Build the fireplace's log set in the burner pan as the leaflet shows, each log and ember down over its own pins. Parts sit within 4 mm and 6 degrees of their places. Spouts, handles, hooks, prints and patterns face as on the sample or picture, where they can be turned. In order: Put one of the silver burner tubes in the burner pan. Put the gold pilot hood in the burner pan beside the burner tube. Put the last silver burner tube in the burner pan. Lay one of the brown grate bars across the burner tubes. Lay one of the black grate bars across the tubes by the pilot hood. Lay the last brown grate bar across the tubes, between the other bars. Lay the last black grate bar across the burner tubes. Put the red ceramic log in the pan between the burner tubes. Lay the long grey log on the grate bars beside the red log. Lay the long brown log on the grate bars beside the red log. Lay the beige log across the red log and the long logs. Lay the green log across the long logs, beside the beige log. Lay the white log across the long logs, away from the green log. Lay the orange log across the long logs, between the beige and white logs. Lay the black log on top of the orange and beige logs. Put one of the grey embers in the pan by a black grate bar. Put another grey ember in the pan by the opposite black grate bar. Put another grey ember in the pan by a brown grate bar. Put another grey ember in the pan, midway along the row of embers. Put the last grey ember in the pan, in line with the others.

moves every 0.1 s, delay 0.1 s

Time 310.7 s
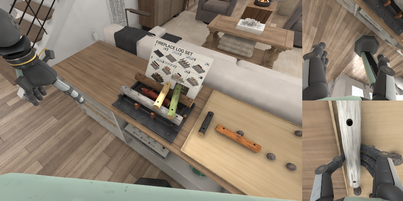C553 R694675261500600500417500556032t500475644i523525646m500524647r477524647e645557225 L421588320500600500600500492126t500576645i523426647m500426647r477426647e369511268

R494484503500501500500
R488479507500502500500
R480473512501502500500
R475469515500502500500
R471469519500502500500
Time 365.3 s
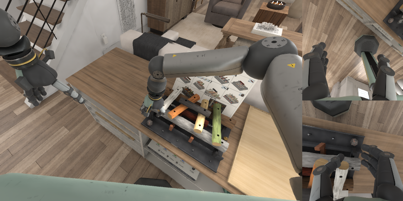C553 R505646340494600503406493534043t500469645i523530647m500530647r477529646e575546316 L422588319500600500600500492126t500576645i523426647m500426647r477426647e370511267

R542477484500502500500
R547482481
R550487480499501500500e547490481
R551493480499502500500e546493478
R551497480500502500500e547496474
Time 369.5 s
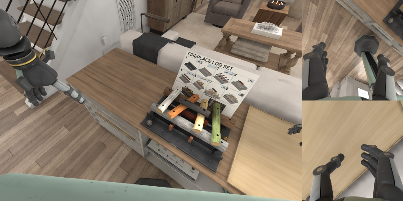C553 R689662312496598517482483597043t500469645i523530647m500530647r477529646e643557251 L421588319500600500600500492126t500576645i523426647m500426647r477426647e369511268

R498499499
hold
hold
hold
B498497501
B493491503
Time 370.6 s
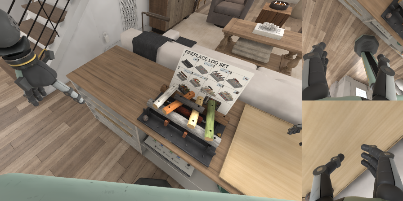C553 R689662312496598517482483597043t500469645i523530647m500530647r477529646e642557251 L421588319500600500600500492126t500576645i523426647m500426647r477426647e367511270

B469455516
B467452517
B464448518
B462444519
B461443520
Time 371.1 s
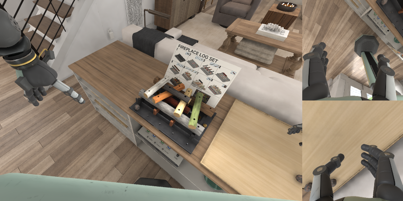C553 R689662312496598517482483597043t500469645i523530647m500530647r477529646e641557252 L421588319500600500600500492126t500576645i523426647m500426647r477426647e367511271

B460442520
B460442520
B461443520
B462444519
B463447518
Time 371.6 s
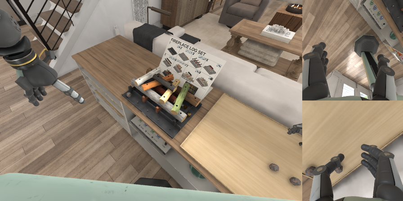C553 R688663312496598517482483597043t500469645i523530647m500530647r477529646e643557251 L421588319500600500600500492126t500576645i523426647m500426647r477426647e369511268

B465450517
B467453517
B471457515
B475463513
B478468511
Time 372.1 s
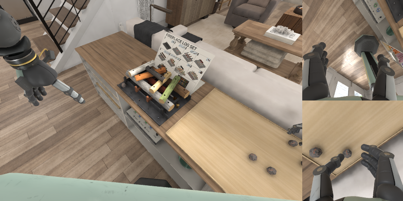C553 R688663313496598517482482597043t500469645i523530647m500530647r477529646e643557252 L421588320500600500600500492126t500576645i523426647m500426647r477426647e368511269

B482474509
B487481506
B492489504
B496495502
hold
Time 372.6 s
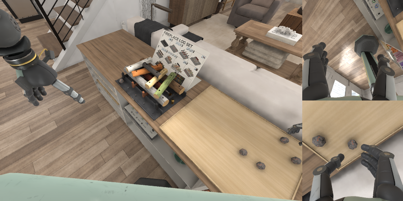C553 R688663313496598517482483597043t500469645i523530647m500530647r477529646e643557252 L421588320500600500600500492126t500576645i523426647m500426647r477426647e368511268

hold
hold
hold
R499500499500498500500t500501500i500499500m500499500
R498501500500495500500t500502500
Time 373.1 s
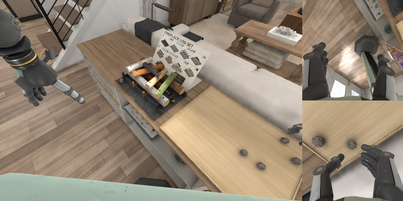C553 R688663312496598517480483596043t500469645i523529647m500529647r477529646e643557251 L421588319500600500600500492126t500576645i523426647m500426647r477426647e369511268

R497501500500491500500t500506499i500497500m500497500r500498500
R496500500500489500500t500501500i500499500m500499500r500500501
R497500500500489499500t500499500r500499500
R497500500500489499500
R497500500500491500500
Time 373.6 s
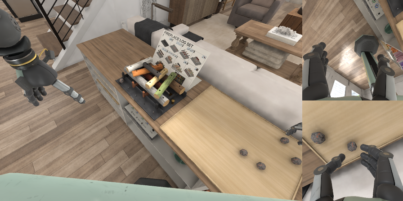C553 R687664313494599516463483591040t500471645i523528647m500528646r477528646e642557254 L421588319500600500600500492126t500576645i523426647m500426647r477426647e369511268

R498499500500493500500
hold
hold
R498503499
R498508499499500500500
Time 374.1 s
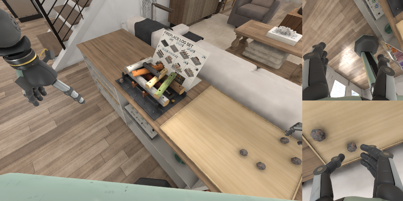C553 R687665313492599515458483589040t500470645i523528647m500528646r477528646e642558255 L421588319500600500600500492126t500576645i523426647m500426647r477426647e369511268

R497515500
R497520501
R497520501
R498516501500500499500
R498510501
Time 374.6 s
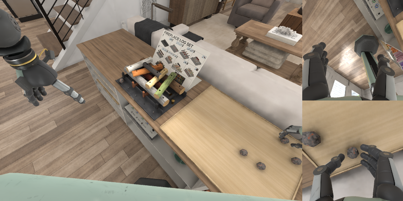C553 R686674314492599514457484589040t500470645i523528647m500528646r477528646e640563260 L421588319500600500600500492126t500576645i523426647m500426647r477426647e369511268

R498505500
hold
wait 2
Rt500501500i500498500m500498500r500499500
Rt500505500i500495500m500495500r500496500
Rt500508500i500495500r500492500
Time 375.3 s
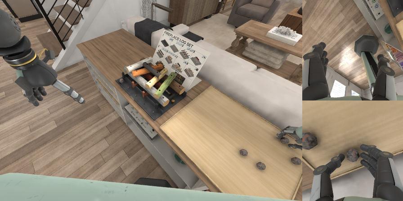C553 R686676314493599514457484589038t500471645i523526647m500526646r477527646e640564260 L421588319500600500600500492126t500576645i523426647m500426647r477426647e369511268

Rt500504500i500495500m500495500r500496500
Rt500504500i500495500m500495500r500496500
Rt500504500i500495500m500495500r500496500
Rt500499500m500501500
Rt500503499i500499499m500499499r500501500
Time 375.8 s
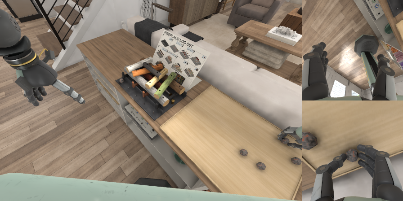C553 R686676314493599514457484589030t500476645i523519647m500523647r477519646e640564260 L421588319500600500600500492126t500576645i523426647m500426647r477426647e369511268

Rt500506498i500499499m500496499r500500499
Rt500509497i500498498m500494498r500498499
Ri500498499
Rt500508498i500497500m500492498r500497500
Ri500498500m500491498
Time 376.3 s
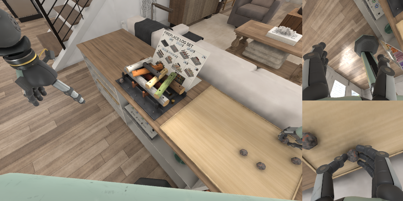C553 R686676314493599514457484589026t500480644i523516645m500523647r477518645e640564260 L421588319500600500600500492126t500576645i523426647m500426647r477426647e369511268

Ri500498500
Rt500507498m500489497r500498499
Ri500498499
R499495499i500498500
R497490499i500499500r500499500
R490486500500499500500
R481484501500498500500
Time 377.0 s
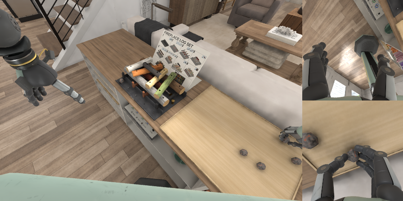C553 R684673314493599514457484589026t500480644i523514645m500524647r477515645e641562258 L421588319500600500600500492126t500576645i523426647m500426647r477426647e369511268

R467485503501496500500
R456489504501495500500
R449493504500494501500
R446495505500493501500
R444496506501492501500
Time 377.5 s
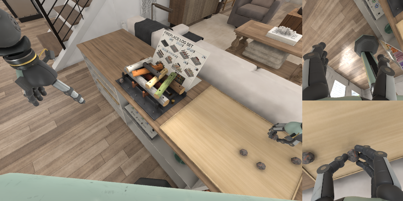C553 R661668317491599514448483584026t500480644i523514645m500524647r477515645e644557247 L421588319500600500600500492126t500576645i523426647m500426647r477426647e369511268

R443497506501492501500
R444496506500493501500
R444496505500493500500
R443496505501493500500
R444496505501493501500e498498513 L499500499
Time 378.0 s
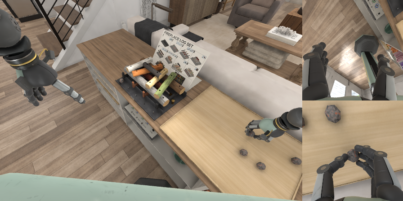C553 R630667320489598514437482576026t500480644i523514645m500524647r477515645e644557246 L421588319500600500600500492126t500576645i523426647m500426647r477426647e369511268

R443495506500493501500
R444494506500493501500
R444494505501493501500
R445494505501493501500
R444494505500492501500e490501530
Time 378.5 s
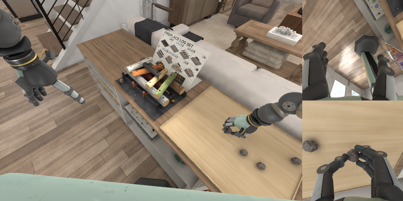C553 R600664323486598513428481567026t500480644i523514645m500524647r477515645e642557257 L421588319500600500600500492126t500576645i523426647m500426647r477426647e369511268

R444493506500492501500e488499533
R444492506501493501500m500488497e485499535
R445492505501493501500
R446491505500493501500
R446491505500493501500
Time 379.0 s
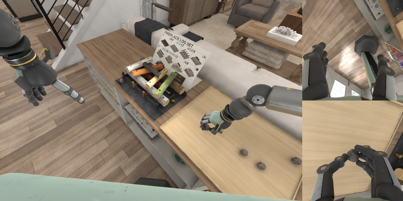C553 R570660327483598511420480556026t500480644i523514645m500523647r477515645e634557275 L421588319500600500600500492126t500576645i523426647m500426647r477426647e369511268

R444490507501493501500e471500540
R445490509501494501500e468497540
R448489514500495501500
R450489519500495500500
R454488525500496500500
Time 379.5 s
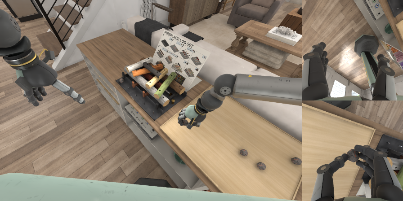C553 R541655334481598510414479546026t500480644i523514645m500523647r477515645e616556296 L422588319500600500600500492126t500576645i523426647m500426647r477426647e369511267

R456488529500497501500
R456488531501498501500
R457488531501498500500e453494527
R457489532501498500500e451493525
R460493531501498500500
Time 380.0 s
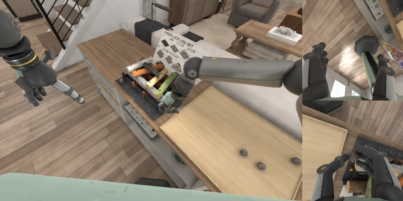C553 R515649353481598509412478542026t500480644i523514645m500523647r477515645e593553311 L422588319500600500600500492126t500576645i523426647m500426647r477426647e370511267

R467501525500498501500
R475507520
R486517511
R494523505t500506499m500487496
R499527501
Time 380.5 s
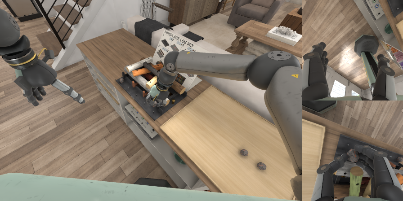C553 R505655360480598508411478541026t500480644i523514645m500523647r477515645e578558315 L422588319500600500600500492126t500576645i523426647m500426647r477426647e370511267

R500528500
R501525499501499500500e492513500
R501520498
R501514499
R501509499
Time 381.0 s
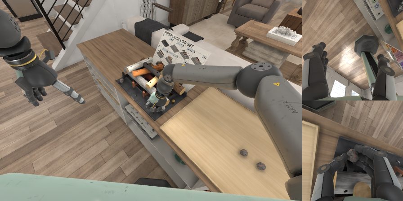C553 R505669360480598509411478540026t500479645i523514645m500523647r477515645e575566315 L422588319500600500600500492126t500576645i523426647m500426647r477426647e370511267

R501503499
hold
hold
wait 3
R502499499
R503499499
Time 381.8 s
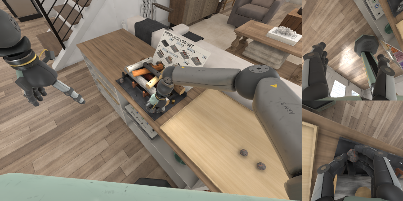C553 R505670360480597509411478540026t500479645i523514645m500523647r477515645e575566315 L422588319500600500600500492126t500576645i523426647m500426647r477426647e370511267

R502499499
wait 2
R500500499
R500501499500501500500
R500504499
R500505500
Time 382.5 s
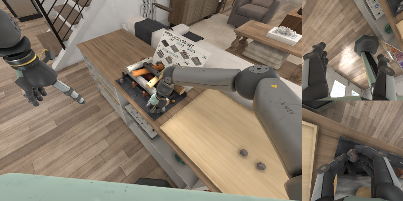C553 R505670360480598509411478541026t500479645i523514645m500523647r477515645e574567315 L422588319500600500600500492126t500576645i523426647m500426647r477426647e370511267

R500507499
R500508499
R501509499
R501508499
R501507499
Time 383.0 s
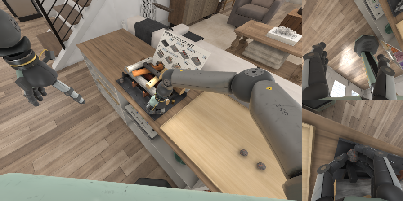C553 R505675360480597509411478541026t500479645i523514645m500523647r477515645e573570314 L422588319500600500600500492126t500576645i523426647m500426647r477426647e370511267

R501505499
hold
hold
Rt500505498m500491497
Rt500502499m500497499
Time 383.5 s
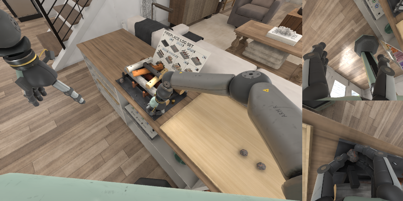C553 R505677361480598509411478541026t500479645i523514645m500523647r477515645e573571314 L422588319500600500600500492126t500576645i523426647m500426647r477426647e370511267

Rt500499500m500501500
Ri500501500r500501500
Rt500499500i500502500r500502500
Rt500499500m500501500
Rt500496500i500504500m500503500r500504500
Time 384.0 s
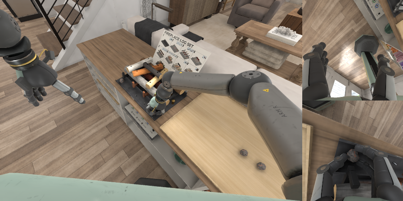C553 R505677361480598509411478541030t500477645i523515645m500525647r477517645e573571314 L422588319500600500600500492126t500576645i523426647m500426647r477426647e370511267

Rt500492500i500510501m500507500r500508501
Rt500492500i500512501r500511501
Ri500510501m500503499r500509501
Ri500506501m500500499r500506501
Ri500504501
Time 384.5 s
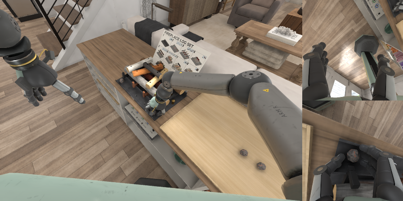C553 R505677361480598509411478541043t500469645i523528647m500530646r477528646e573571314 L422588319500600500600500492126t500576645i523426647m500426647r477426647e370511267

Rm500499500
R500496499
R500492499r500501500
R501484499
R501477499
R501469499e505480503
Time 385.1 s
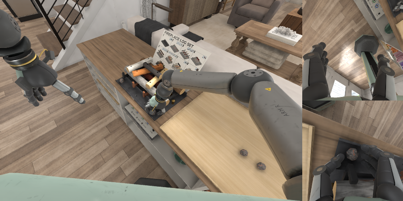C553 R505672360480598509411478541043t500469645i523529647m500529646r477529646e574568315 L422588319500600500600500492126t500576645i523426647m500426647r477426647e370511267

R502464498
R507463495
R512467491
R520474486500501499500
R528482481
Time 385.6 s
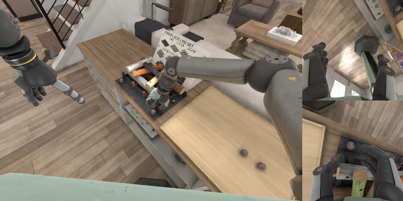C553 R508654358480597510411478541043t500469645i523529647m500529646r477529646e584556314 L422588319500600500600500492126t500576645i523426647m500426647r477426647e370511267

R536492475500501500500
R542500471500501500500e542496483
R545505469500502499500
R545506469501502499500
R548508469
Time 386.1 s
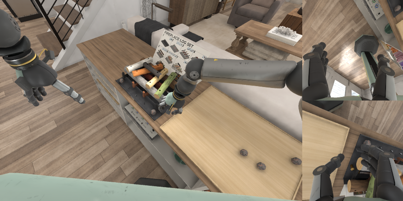C553 R531653342482598511412479543043t500469645i523529647m500529646r477529646e606555303 L422588319500600500600500492126t500576645i523426647m500426647r477426647e369511267

R549507471500501499500
R549507473500502499500e539498467
R549507475
R552506477500501499500
R553506479500502499500
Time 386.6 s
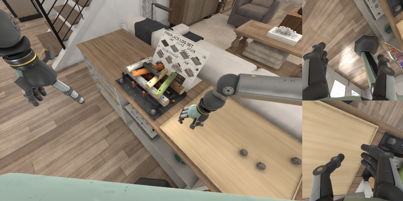C553 R555657330483598512413479545043t500469645i523529647m500529646r477529646e628555284 L421588319500600500600500492126t500576645i523426647m500426647r477426647e369511267

R552505481501502499500
R554505481e525497456
R554504481500502499500
R553503482500502499500
R553503481500502499500
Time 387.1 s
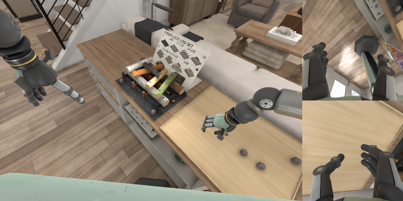C553 R587660319485598513415480548043t500469645i523529647m500529646r477529646e641555259 L421588319500600500600500492126t500576645i523426647m500426647r477426647e369511268

R554503482501502499500
R553502482
R553501481500501498500
R553501481500502498500
R553501481501502499500
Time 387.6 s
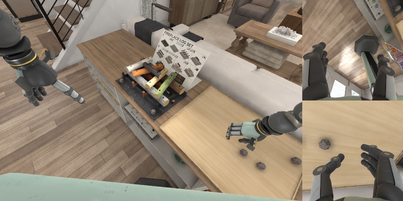C553 R613661310487598515415481550043t500469645i523529647m500529646r477529646e646555236 L421588319500600500600500492126t500576645i523426647m500426647r477426647e369511268

R553501481501502499500
R553500481
R553499482500501499500
R553499481500502499500
R552499482501502498500e498502488
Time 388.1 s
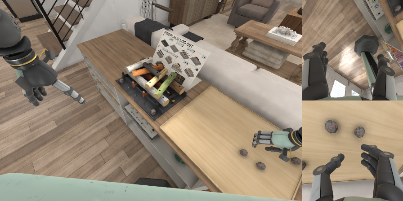C553 R642661300488598516417481552043t500469645i523529647m500529646r477529646e645554223 L421588319500600500600500492126t500576645i523426647m500426647r477426647e369511268

R552499482501502498500e499503491
R552499482e499503496
R551500481500502499500e501500502
R547500483
R541501485500501499500
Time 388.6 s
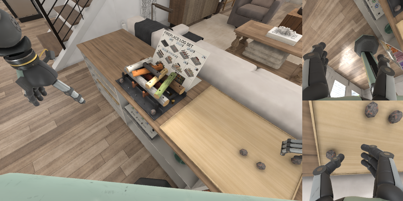C553 R673662290490598517418482555043t500469645i523529647m500529646r477529646e645555222 L421588320500600500600500492126t500576645i523426647m500426647r477426647e369511268

R533502488500501498500
R523502491
R514502494500501499500
R507501496
R503500498
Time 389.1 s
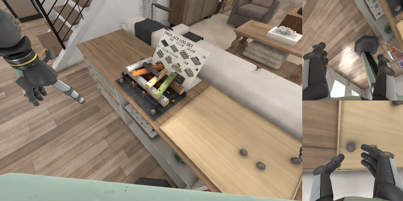C553 R685663286492598517419483556043t500469645i523529647m500529646r477529646e645555225 L421588320500600500600500492126t500576645i523426647m500426647r477426647e369511268

hold
hold
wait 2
R498499500
R497499500
hold
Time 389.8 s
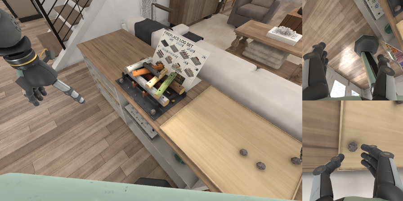C553 R685664286492598517419483556043t500469645i523529647m500529646r477529646e645555225 L421588320500600500600500492126t500576645i523426647m500426647r477426647e369511268

hold
hold
R499503500t500501500i500499500m500499500r500499500
R499508500
R499516501501500500500
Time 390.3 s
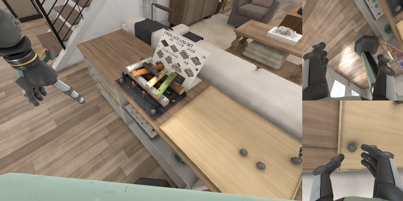C553 R685665286492598517419483556042t500469645i523529647m500529646r477529646e646555227 L421588320500600500600500492126t500576645i523426647m500426647r477426647e369511268

R498521501
R498520502
R498516502
R498510501
R499505500
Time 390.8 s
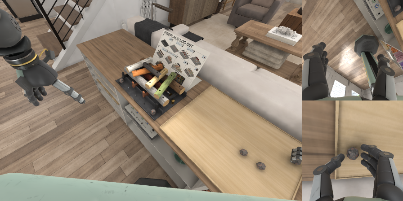C553 R684675287492598518419483556041t500470645i523529647m500529646r477529646e645557232 L421588319500600500600500492126t500576645i523426647m500426647r477426647e369511268

R499502500
hold
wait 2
Rt500503500i500496500m500497500r500497500
Rt500507500i500495500m500493500r500493500
Rt500510500i500495500m500491500r500490500
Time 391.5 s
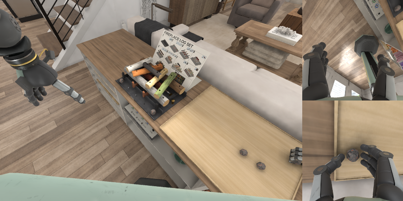C553 R684676288492598518419483556036t500472645i523526647m500526646r477526646e646558233 L421588319500600500600500492126t500576645i523426647m500426647r477426647e369511268

Rt500505500i500495500m500495500r500495500
Ri500495500m500499500r500495500
Ri500499500m500499500r500499500
Rt500506498i500498499m500496499r500498499
Rt500510497i500497499m500494499r500497499
